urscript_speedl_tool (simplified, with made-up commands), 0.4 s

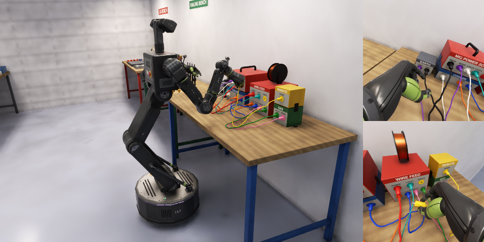R 384 425 1811, 16 85 50, 94 2 -35, 4, tips 14 34 125, 16 60 126, 6 46 62, -10 43 55, -22 42 50. L 132 431 2335, 62 63 -47, -61 1 -79, 18, tips 15 -23 124, 16 -70 125, 6 -43 74, -10 -40 66, -22 -39 59. Base. Camera 1457, -2 34 94, 100 5 0

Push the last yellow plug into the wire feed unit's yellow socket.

right: speedl(in_tool([-0.068, 0.159, 0.020, -0.56, -0.03, 0.96]), a=5)
right: rq_move(255)
right: set_thumb([0.004, 0.035, -0.020])
right: set_index([0.006, -0.033, -0.023])
right: set_middle([0.000, -0.003, 0.003])
right: set_ring([0.000, 0.000, 0.000])
right: set_little([0.000, 0.000, 0.000])
left: speedl(in_tool([0.000, 0.000, 0.000, 0.00, 0.00, 0.00]), a=5)
left: rq_move(206)
left: set_thumb([0.000, 0.000, 0.000])
left: set_index([0.000, 0.000, 0.000])
left: set_middle([0.000, 0.000, 0.000])
left: set_ring([0.000, 0.000, 0.000])
left: set_little([0.000, 0.000, 0.000])
set_base([0.000, 0.000, 0.000])
